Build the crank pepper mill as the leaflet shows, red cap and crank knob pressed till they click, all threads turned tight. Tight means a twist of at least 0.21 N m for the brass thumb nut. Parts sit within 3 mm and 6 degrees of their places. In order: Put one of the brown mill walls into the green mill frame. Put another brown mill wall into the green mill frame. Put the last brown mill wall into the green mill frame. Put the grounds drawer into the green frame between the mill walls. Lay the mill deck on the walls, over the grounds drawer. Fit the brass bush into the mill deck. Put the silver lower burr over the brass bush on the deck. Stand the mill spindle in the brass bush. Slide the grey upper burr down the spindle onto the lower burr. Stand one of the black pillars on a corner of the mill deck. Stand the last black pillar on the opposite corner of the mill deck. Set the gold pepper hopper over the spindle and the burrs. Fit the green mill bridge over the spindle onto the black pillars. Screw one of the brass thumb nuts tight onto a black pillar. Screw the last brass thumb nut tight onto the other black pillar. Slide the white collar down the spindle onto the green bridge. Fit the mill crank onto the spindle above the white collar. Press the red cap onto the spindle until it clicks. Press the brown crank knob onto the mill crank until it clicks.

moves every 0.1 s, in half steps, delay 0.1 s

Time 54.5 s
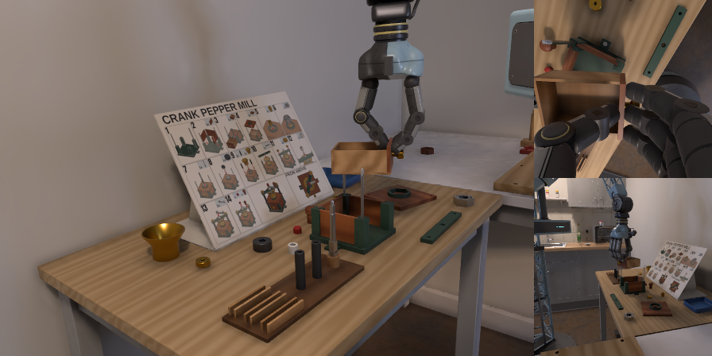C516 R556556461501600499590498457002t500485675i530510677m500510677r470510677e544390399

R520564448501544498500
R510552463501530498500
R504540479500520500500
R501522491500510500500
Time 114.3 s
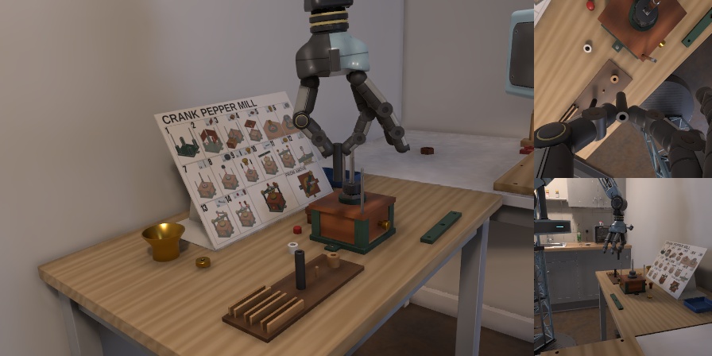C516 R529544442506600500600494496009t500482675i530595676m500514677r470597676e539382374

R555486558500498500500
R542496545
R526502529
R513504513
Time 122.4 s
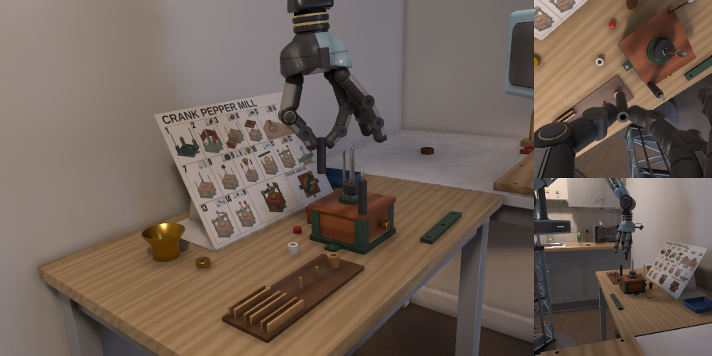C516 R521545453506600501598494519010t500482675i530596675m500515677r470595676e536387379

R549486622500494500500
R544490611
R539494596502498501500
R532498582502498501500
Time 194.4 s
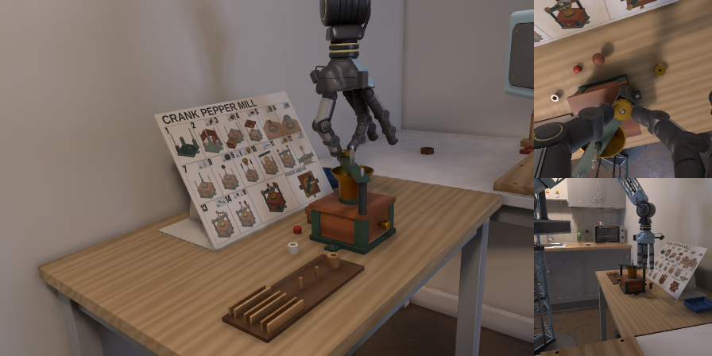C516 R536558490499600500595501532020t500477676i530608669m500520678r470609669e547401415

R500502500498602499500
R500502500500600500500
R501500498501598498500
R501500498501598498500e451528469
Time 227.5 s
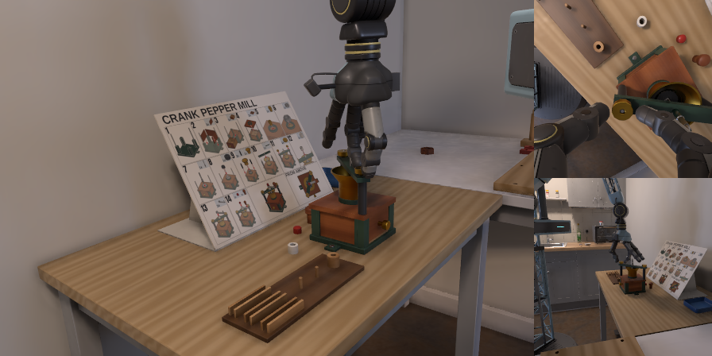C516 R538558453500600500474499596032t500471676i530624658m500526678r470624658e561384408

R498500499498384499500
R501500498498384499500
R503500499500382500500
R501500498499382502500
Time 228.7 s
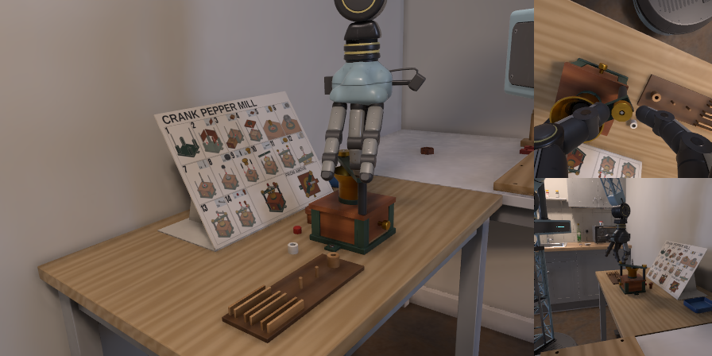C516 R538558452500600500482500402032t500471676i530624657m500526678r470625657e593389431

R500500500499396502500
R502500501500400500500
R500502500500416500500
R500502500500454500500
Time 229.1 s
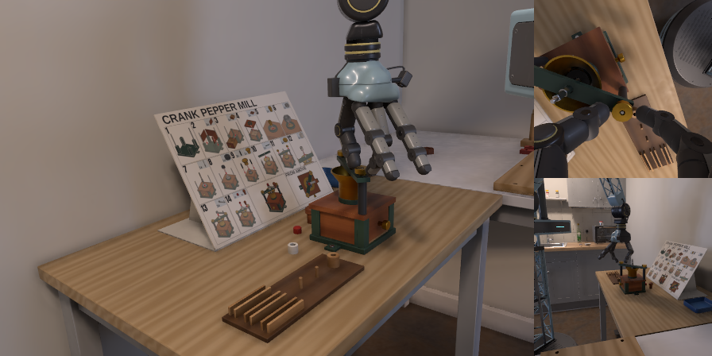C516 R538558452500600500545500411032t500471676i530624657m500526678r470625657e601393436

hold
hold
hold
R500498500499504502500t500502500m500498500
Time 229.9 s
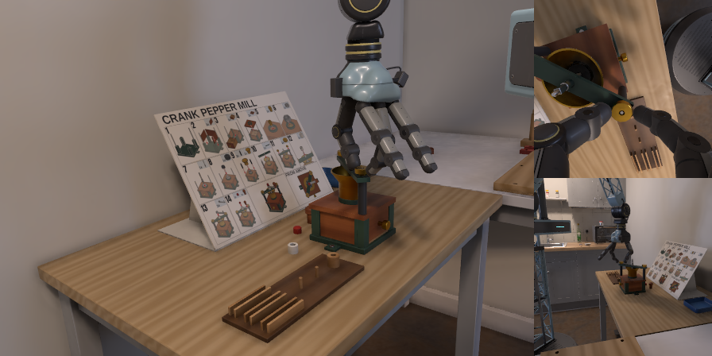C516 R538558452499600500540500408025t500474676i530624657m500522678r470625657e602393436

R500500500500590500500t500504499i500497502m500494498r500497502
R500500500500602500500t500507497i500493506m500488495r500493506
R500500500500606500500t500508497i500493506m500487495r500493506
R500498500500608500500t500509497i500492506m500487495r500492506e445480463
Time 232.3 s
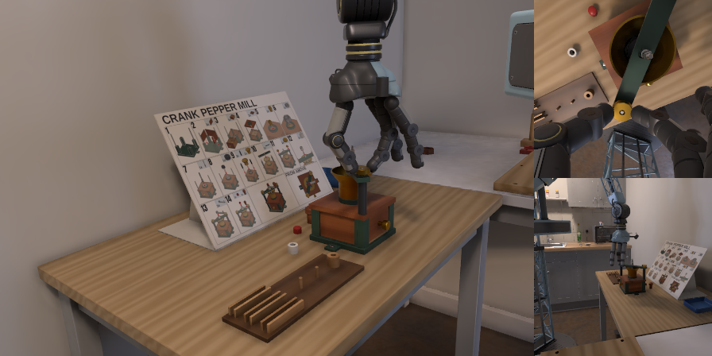C516 R538558453499600500597501526020t500477675i530594676m500520678r470594676e546388397

R501500498501604498500
R499500497501602498500
R501500498500600500500
R500500500500600500500
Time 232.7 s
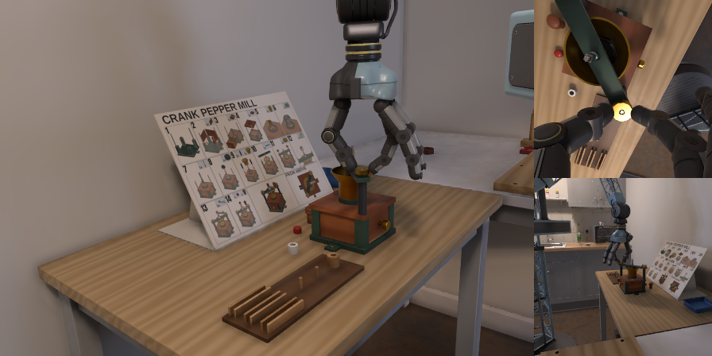C516 R538558453500600500588500452020t500477675i530594676m500520678r470594676e537392390

R500500500500580500500
R500500500500542500500
hold
Rt500508498m500486495
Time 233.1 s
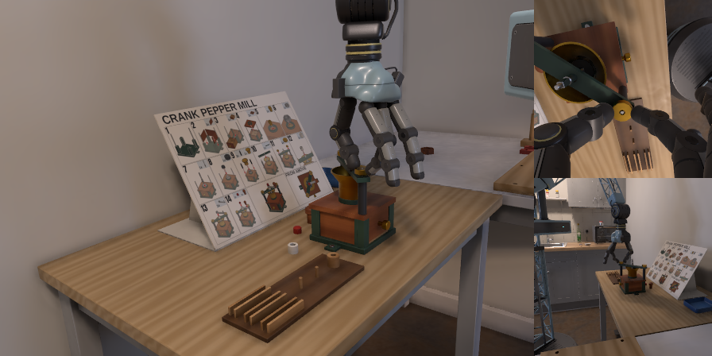C516 R538558453499600500557501418020t500477675i530594676m500520678r470594676e530395385

hold
Rt500504499m500492498
R500498500501496498500t500501500m500499500
R500498500499488497500t500499500m500501500e494502494
R500500500498474499500
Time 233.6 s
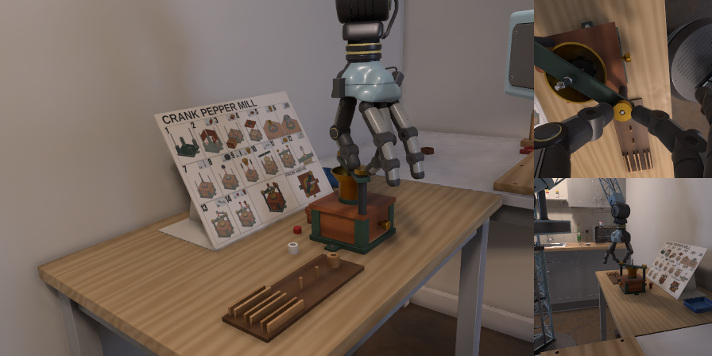C516 R538558453500600501559501419021t500476675i530594676m500521678r470594676e530396384

R500500500500454500500t500499499m500501499
R503500499500428500500t500498499
R501498498500408500500t500496500i500502499m500503500r500502499
R500500500499400502500t500496500m500503500e540478534
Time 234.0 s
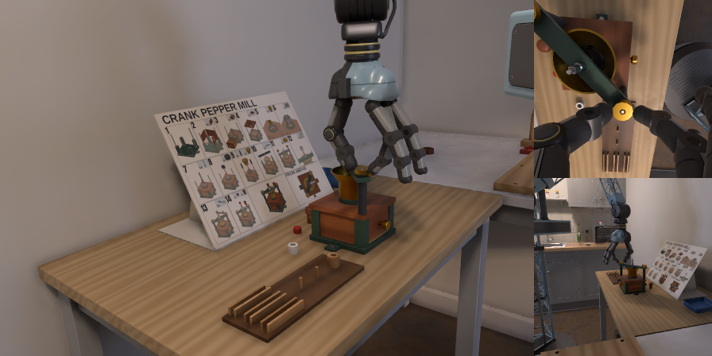C516 R539558453501600501586500449025t500474675i530594676m500522678r470594676e536392389

R502500501499398502500m500502500
R502500501500394500500t500499500i500513493m500502500r500513494
R500498500500392500500i500520488r500516491
R500498500500392500500i500520488r500520488
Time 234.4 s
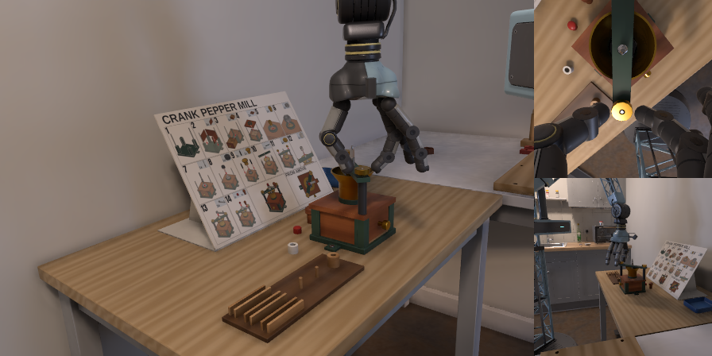C516 R538558453500600500599500513031t500471675i530598675m500525678r470598674e542389394

R500500500500390500500t500500501i500517488r500517488
R500500500499388502500i500511492m500501500r500513490
R500500500497384501500i500507494r500508494
R502498501500382500500i500504497r500505496
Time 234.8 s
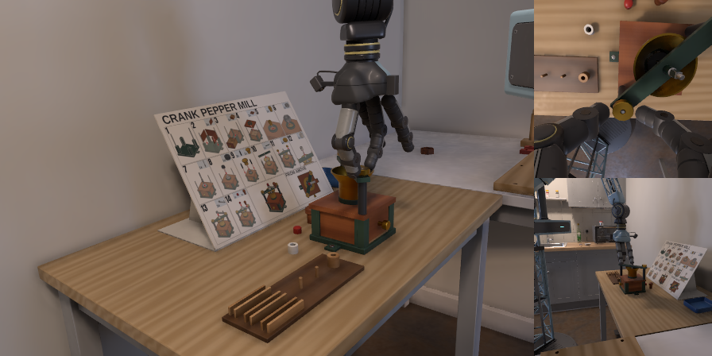C516 R538558453500600501558500581032t500471676i530620660m500526678r470620661e552386402

R500498500500382500500
R500500500500382500500i500501499
R500500500497382501500
R500500500497382501500
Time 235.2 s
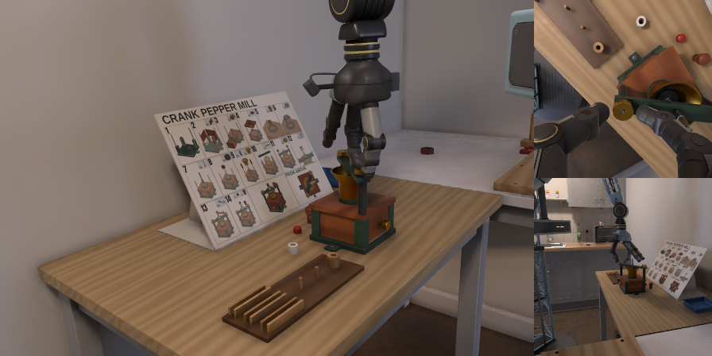C516 R538558453500600501465499594032t500471676i530624657m500527678r470625657e564384411

R500500500500382500500
R501500498500382500500
R501500498500384500500
R502500501499384502500
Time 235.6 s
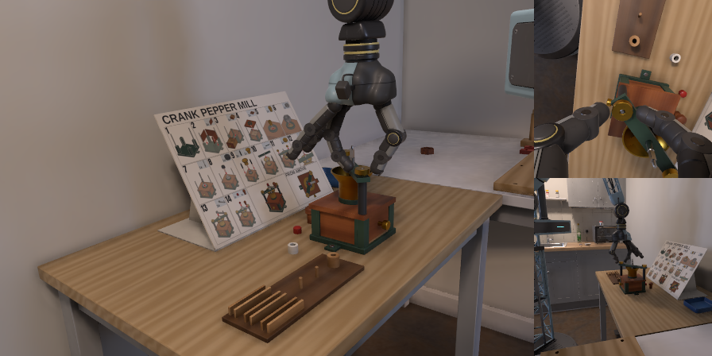C516 R538558452500600500406500533032t500471676i530624657m500527678r470625657e573384417

R501500498497382501500
R500500500498382499500
R500500500500382500500
R500500500499384502500
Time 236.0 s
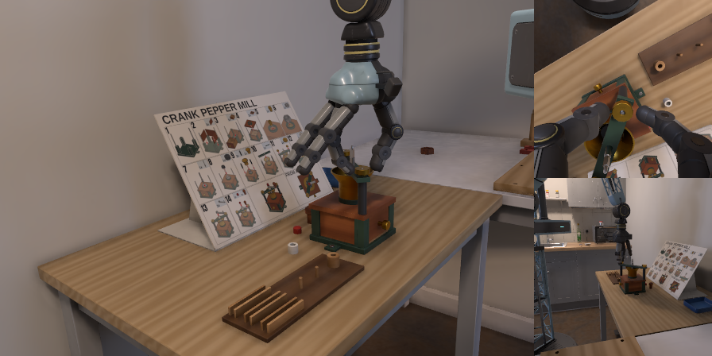C516 R538558452500600500409500459032t500471676i530624657m500527678r470625657e581386423

R503500499499386502500e548514532
R502500501500388500500
R501500498500392500500
R500500500500396500500
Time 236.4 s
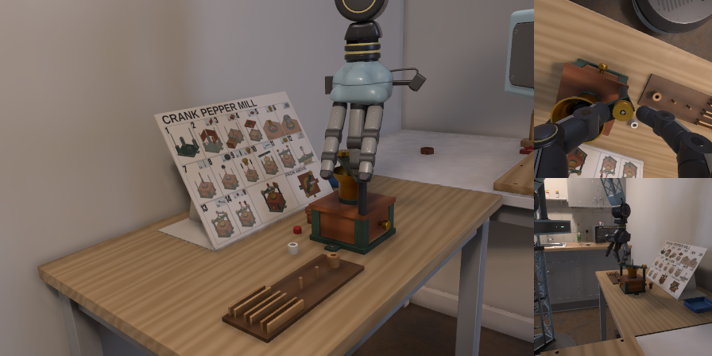C516 R538558452500600500480500402032t500471676i530624657m500527678r470625657e594389431

R502500501500400500500
R500500500500402500500
R501502498499428502500
R502502501499466502500
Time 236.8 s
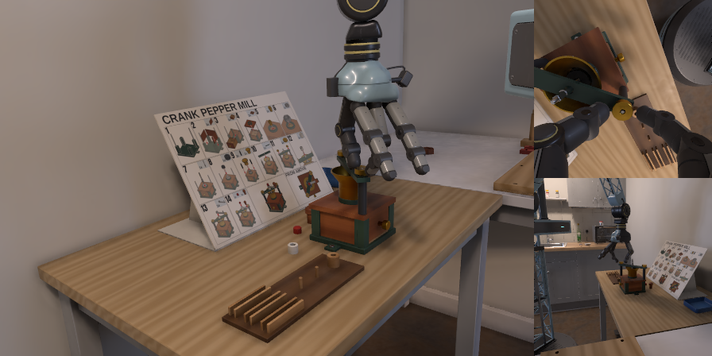C516 R538558452500600500550500414032t500471676i530624657m500527678r470625657e603394437

R500500500500492500500
hold
hold
hold
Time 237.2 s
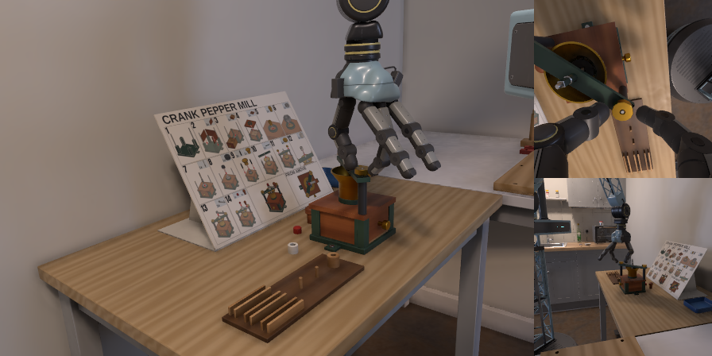C516 R538558452500600500557500418032t500471676i530624657m500527678r470625657e603394437

R502500501500504500500t500502500m500498500
R500500500500510500500t500505500m500496500
R500500500500526500500t500505500
R501500498500544500500t500505500m500496500
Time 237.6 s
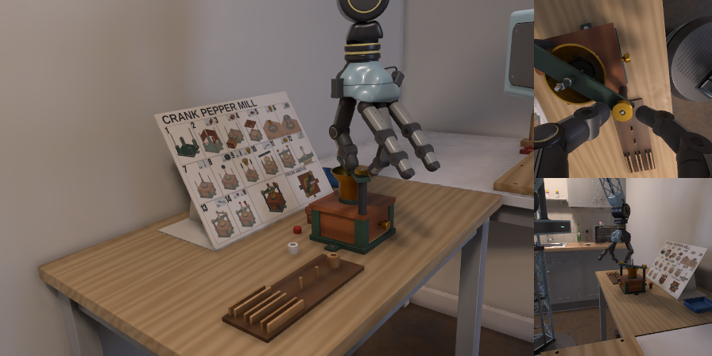C516 R538558452500600500554500416030t500473676i530624657m500525678r470625657e603394437

R499500497500570500500t500501500m500499500
R501500498500590500500t500503499i500498502m500496499r500498502
R500500500500602500500t500507497i500494505m500491497r500493506
R500500500500606500500t500510496i500493506m500487495
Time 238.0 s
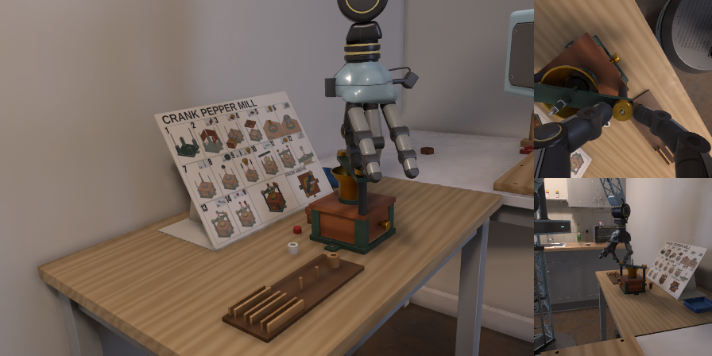C516 R538558452500600500510500400025t500475676i530624657m500523678r470625657e597391433

R500498500500608500500i500492506r500493506
R501498498500610500500t500510497i500492506m500487496r500492506
R500498500500614500500i500492506r500492506
R500498500500616500500i500492505r500492506
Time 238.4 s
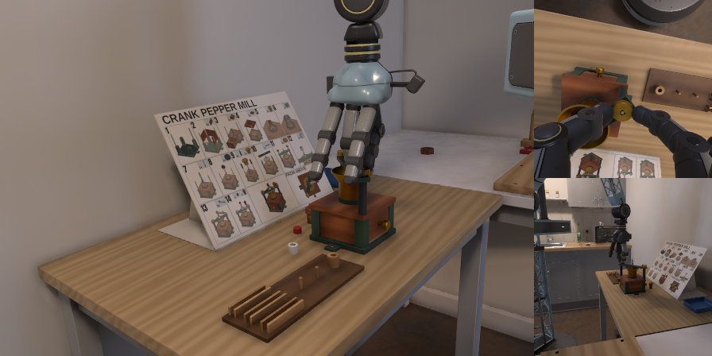C516 R538559452499600500436500423021t500476675i530616664m500521677r470617664e587387427

R500500500500616500500i500492505r500492505
R500500500500618500500i500492505m500486495r500493504
R500498500500618500500i500492505r500497502
R500498500500618500500i500492505r500495503
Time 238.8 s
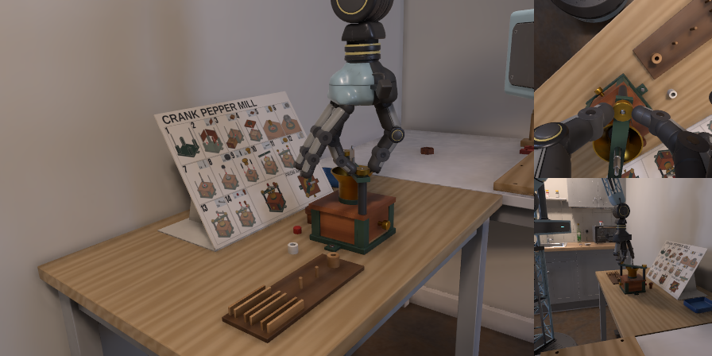C516 R538559453499600500400499509021t500477675i530605671m500521677r470605671e575385418

R500500500498618499500i500492504r500495503
R500500500498618499500r500497502
R501500498501616498500r500498501
R501498498501616498500i500497501
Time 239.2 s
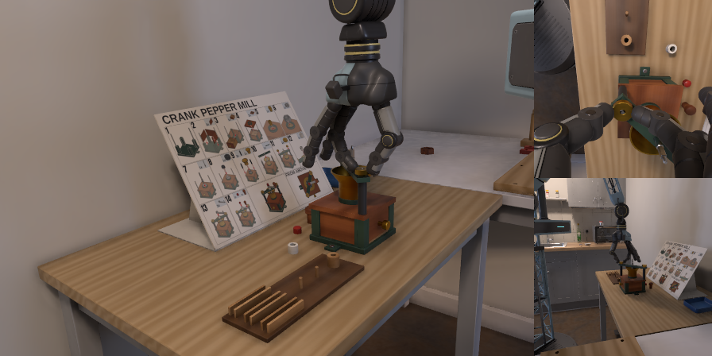C516 R538559453499600499434500575021t500477676i530597675m500521677r470602674e568384414

R501500498500618500500r500500499e451502462
R503500499500618500500r500499500
R501500498500618500500r500498501
R501500498501618498500r500495502
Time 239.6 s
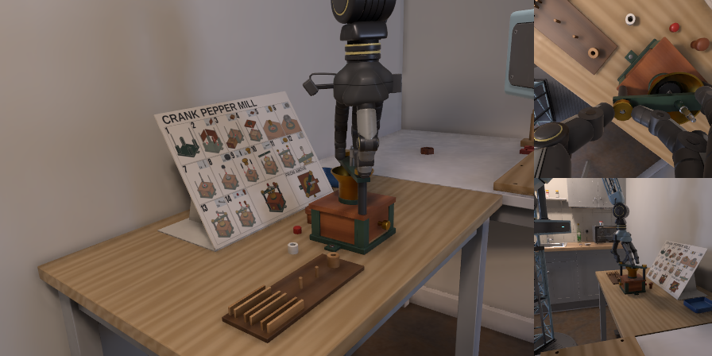C516 R538559453499600500515500599021t500477675i530594676m500521677r470601674e558385406

R503500499501616498500
R501500498501614498500
R501500498500612500500r500497501
R501500498500610500500
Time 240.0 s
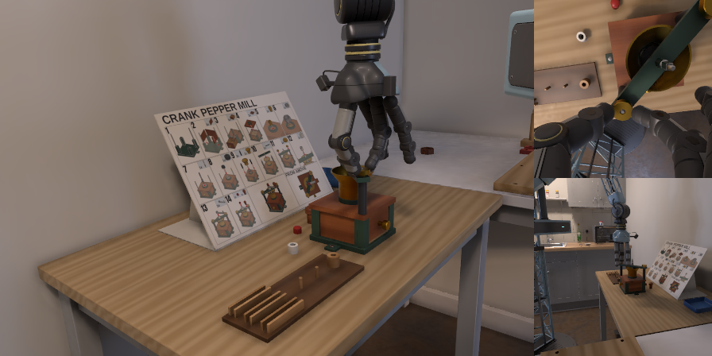C516 R538559453500600500585500553020t500477675i530594676m500521677r470596676e548387399

R501500498500608500500
R501500498501604498500
R501500498501602498500
R501500498500600500500
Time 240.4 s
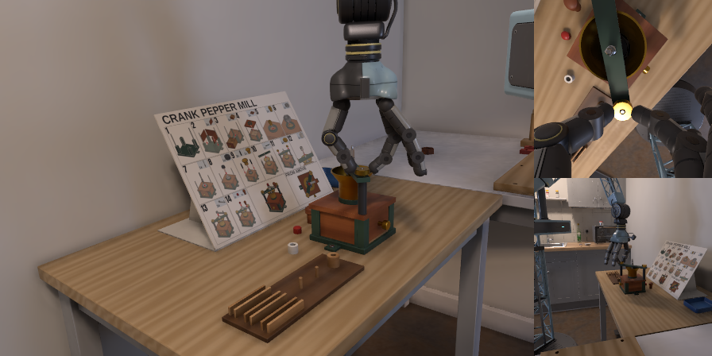C516 R538559453499600500597501477020t500477676i530594676m500520677r470594676e539391391

R500500500500600500500
R500500500498580499500
R501500498498542499500
R501500498500512500500
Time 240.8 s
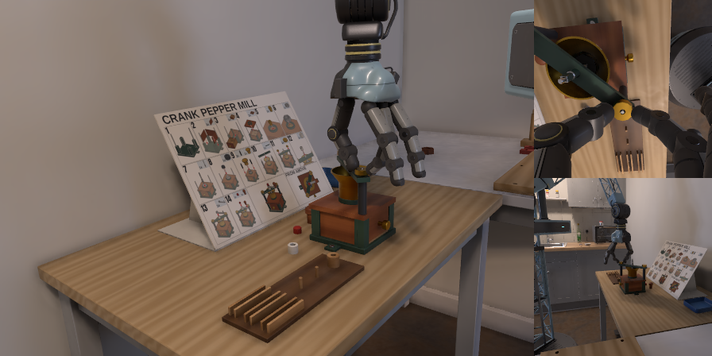C516 R538559453500600500558500418020t500477676i530594676m500520677r470594676e530396385

hold
hold
R500500500500496500500t500505499m500493498
R502498501500490500500t500501500m500499500e497502498
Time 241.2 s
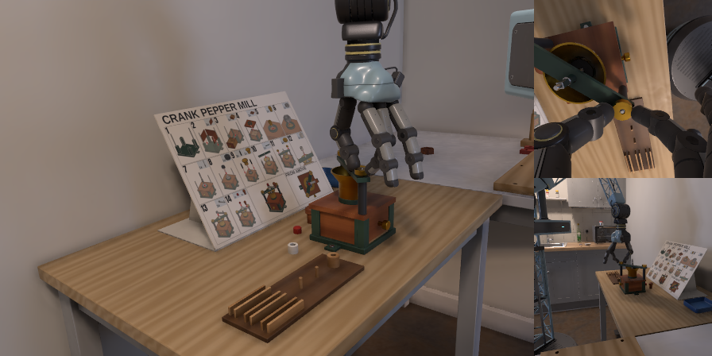C516 R538559453500600500556501417020t500477676i530594676m500520677r470594676e530396384

R502498501500478500500t500499500m500501500e502498501
R500498500500464500500
R500500500500438500500t500499500m500501500
R503500499500414500500t500499500m500501500
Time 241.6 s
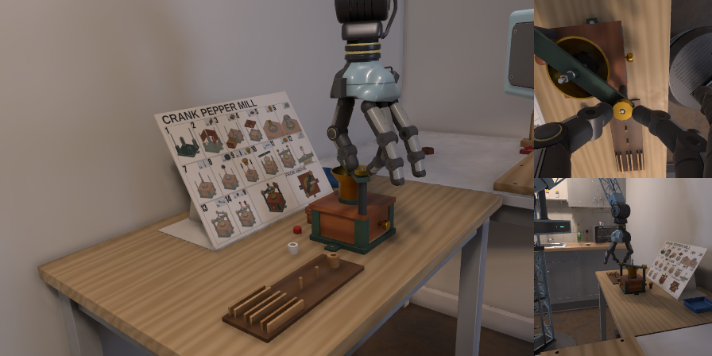C516 R538558453500600500568500426023t500476676i530594676m500522678r470594676e531395385

R503500499500400500500t500496500m500504500
R500500500500396500500
R500500500500394500500t500496499
R500498500500390500500t500498500i500511494r500511494
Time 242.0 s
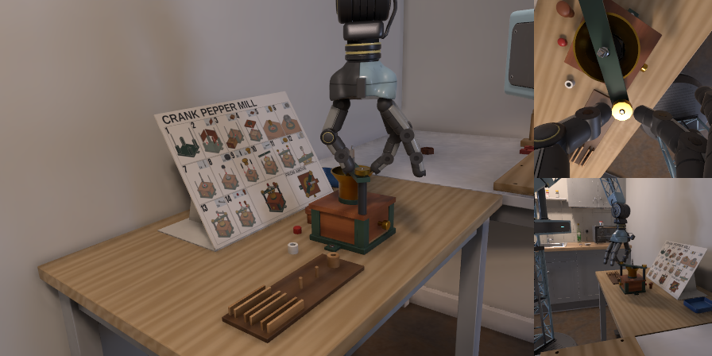C516 R538559453500600500600500496029t500473676i530594676m500525678r470594676e541389394

R502498501500390500500i500517491r500517491
R502500501499390502500i500517491m500501500r500517491
R500500500499390502500i500519488r500519487
R500500500500390500500i500514490r500514490
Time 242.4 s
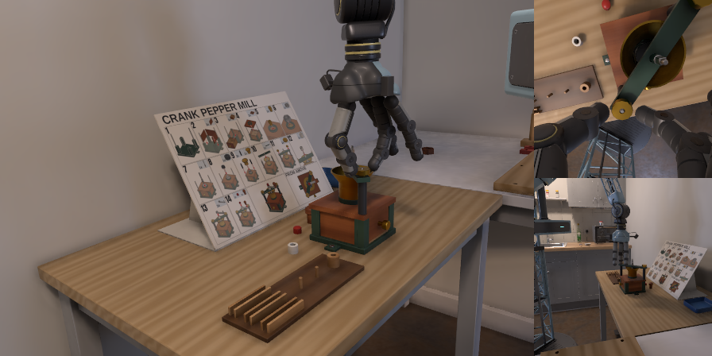C516 R538558453500600500579500562032t500471676i530609669m500526678r470609669e549386400

R500498500500390500500i500511491r500511491
R500498500500390500500r500506495
R502500501500392500500
R500500500497392501500i500504496
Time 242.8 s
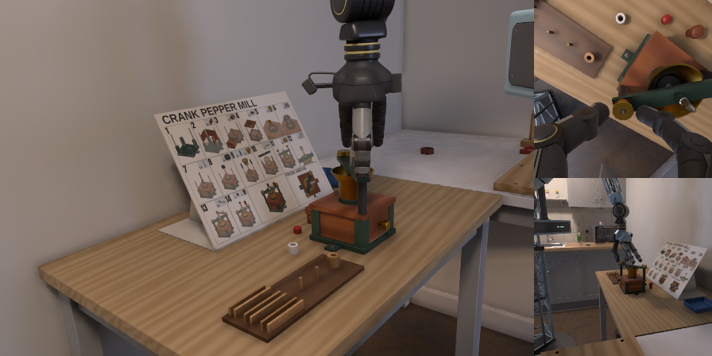C516 R538558453500600501509499600032t500471676i530622660m500526678r470623659e558384406

R498500499497390501500r500501499
R500500500500392500500
R501502498500422500500i500503497
R501500498500466500500
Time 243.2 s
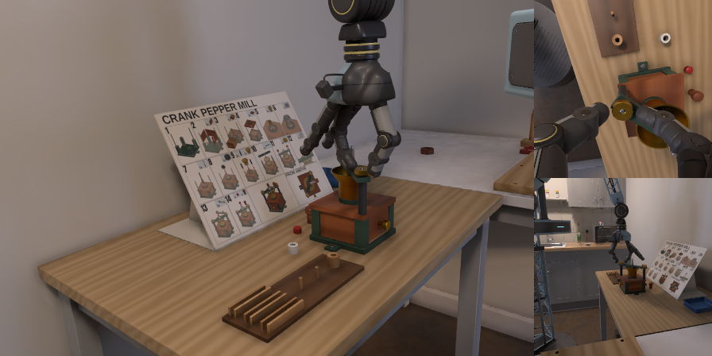C516 R538558453500600500429500570032t500471676i530621660m500526678r470624657e568384414

hold
Ri500503497
Rt500501500i500505496
R500500500499504502500t500504500m500496500
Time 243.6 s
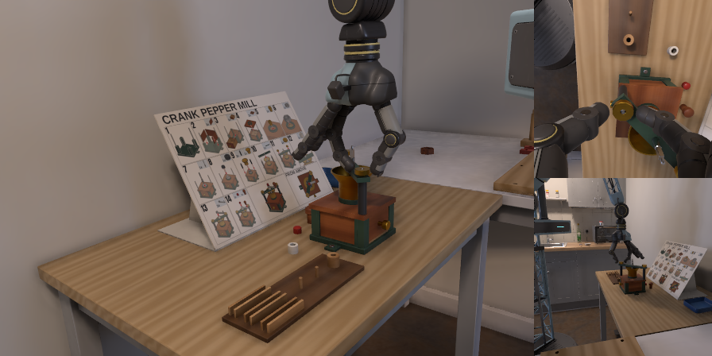C516 R538558452500600500424500565032t500471676i530620662m500526678r470624657e569384414

R500500500499508502500t500505500
R502500501500520500500t500505500m500496500
R500500500500536500500t500505500m500496500
R500500500500562500500t500502499i500501499m500496499r500499501
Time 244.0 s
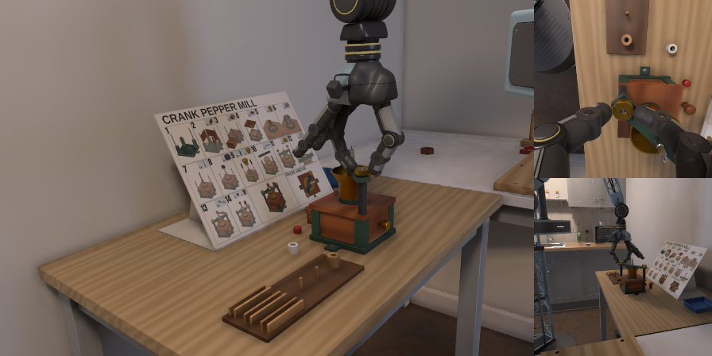C516 R538558453499600500431500572024t500475676i530623659m500523678r470624657e568384413

R502500501500590500500t500505498i500499501m500491497r500495504
R500500500500604500500t500509497i500494505m500486495r500493506e453502466
R500500500500608500500t500509497i500491507r500492506
R501500498500608500500t500509497i500491507r500492506
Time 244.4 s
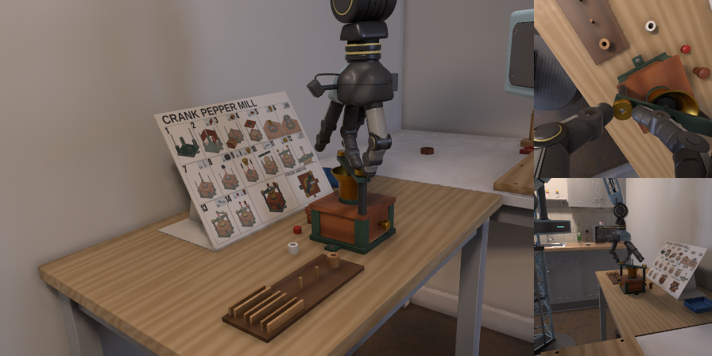C516 R538559453499600500489500599020t500477675i530620661m500520677r470620661e560384408

R501500498500608500500i500492506m500487496r500492506
R500500500499608497500t500508498i500492505m500489497r500492505
R500500500499608497500t500506499m500492498r500492505
R500500500500606500500t500504499i500498501m500495499r500492505
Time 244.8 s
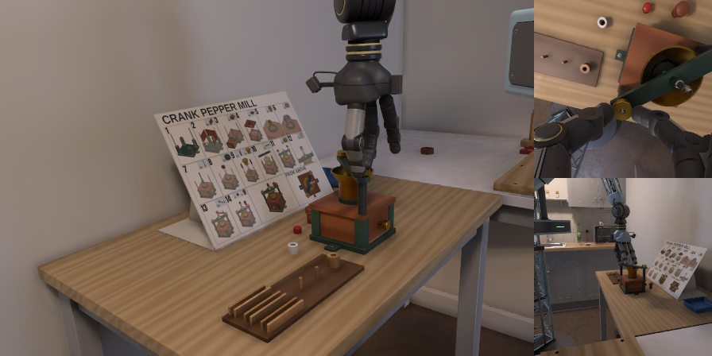C516 R538558453499600500556501583020t500477675i530611668m500520677r470612667e553386403

R501500498500606500500i500499500m500494498r500497502
R501500498501608498500i500500499r500501500
R500502500501608498500i500501499r500503498
R501502503501606498500i500503498r500504498
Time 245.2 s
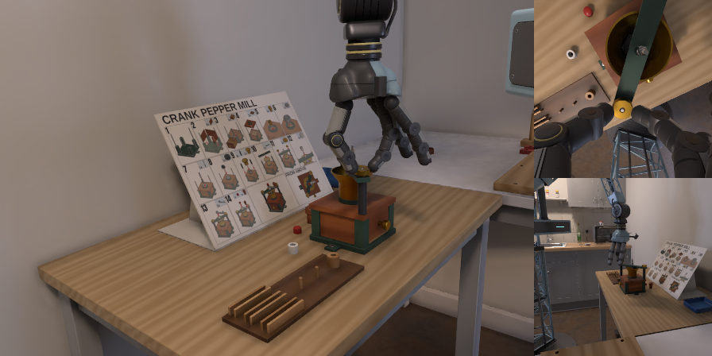C516 R538558452499600500598501519020t500477676i530607670m500520677r470606670e543388395

R502502501500604500500t500504499
R500502500500578500500
R501504498500536500500
hold
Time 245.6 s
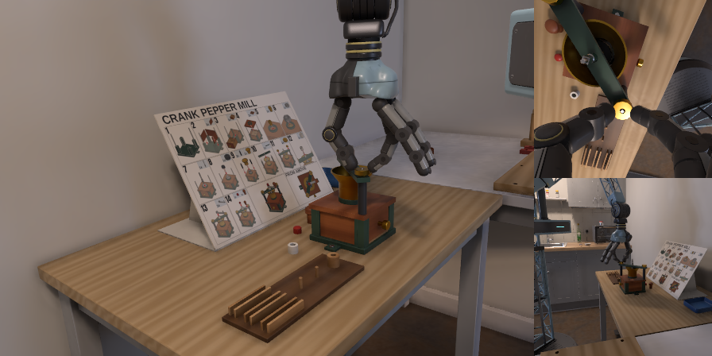C516 R538558453499600500587501451018t500478675i530609668m500519677r470610668e535392389

hold
R500500500500500500500
hold
Rm500495499
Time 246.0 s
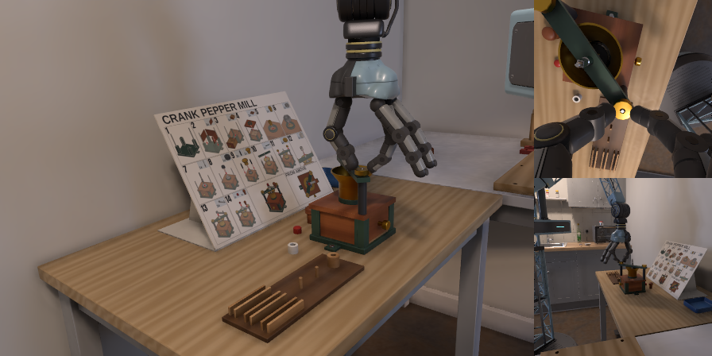C516 R538558453499600501585501447017t500479675i530609668m500519677r470610668e535392388

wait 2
R500500500500500500500m500495499
Rt500503499
hold
Rm500494498
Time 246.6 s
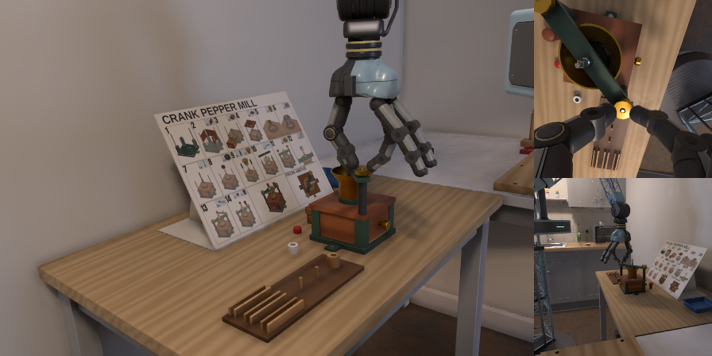C516 R538557453499600500584501446014t500481675i530609668m500518677r470610668e535392388

R500502500500498500500i500502499m500495499r500501499
R500504500500494500500t500498500i500506496m500499499r500505496
R501506498498486499500t500493501i500511492m500506501r500511491
R500506500498474499500t500490501i500513490m500509501r500513490
R500504500500458500500t500490501m500510501
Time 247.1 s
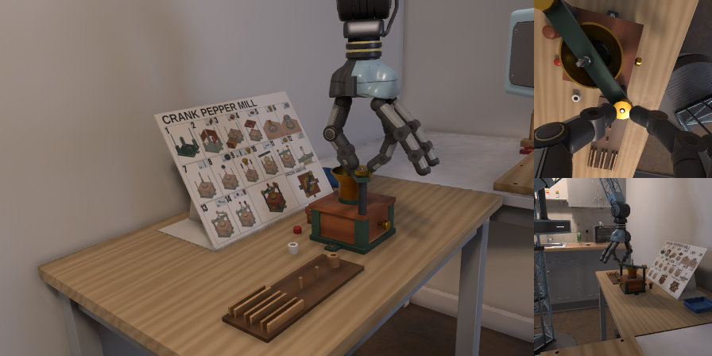C516 R539558453499600500587501450016t500479675i530614665m500518677r470614665e535392388

R500502500500432500500t500491501m500508501
R503500499500412500500t500496500m500503500r500502498
R502500501500402500500t500499500i500501499
R500500500502400501500r500501499
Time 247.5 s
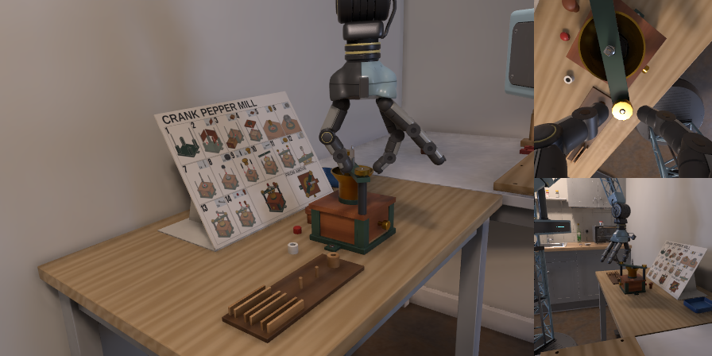C516 R539558453500600500600500493036t500470676i530624658m500528678r470624658e540390393

R500500500499402502500
R500502500499412502500
R499504502500444500500
R500508500500474500500
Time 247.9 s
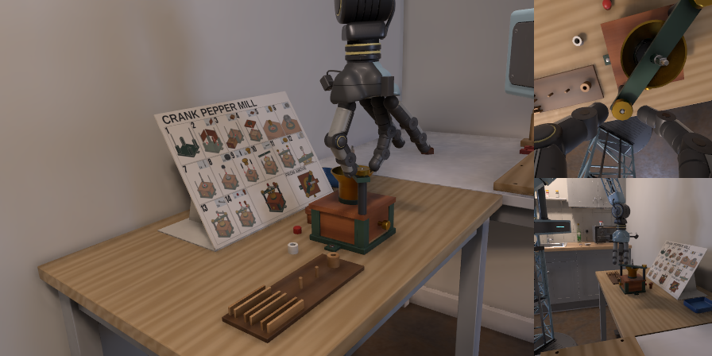C516 R538559453500600500580500560035t500470676i530625657m500528678r470625657e549387400

R499506497
hold
hold
R500498500500500500500
